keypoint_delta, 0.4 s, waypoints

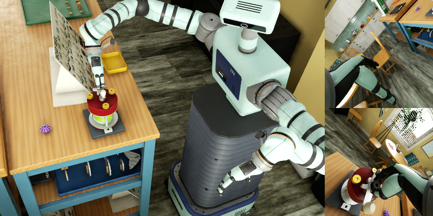R -169 991 1046, 0 100 0, 19 0 -98, 17, tips 13 25 104, 21 54 105, 5 55 105. L 288 940 582, 0 100 0, 91 0 40, 81, tips 13 10 103, 18 -89 104, 3 -90 105. Base. Camera 1188, 6 73 68, 100 -8 0

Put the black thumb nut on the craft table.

R505469504504500484497500515t501512496i499494498m500491497 L499500500 B500500500
